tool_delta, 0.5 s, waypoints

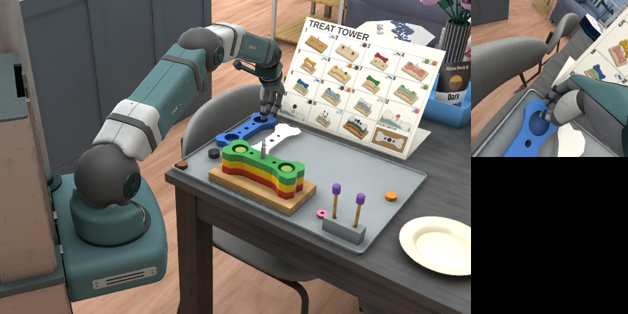R 105 809 1489, -20 97 -14, 58 23 78, 8, tips 15 36 124, 24 59 125, 6 59 125. Base. Camera 834, 1 54 84, 100 -2 0

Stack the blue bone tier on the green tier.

R483461426499501503492t502521492i498490497m499491496
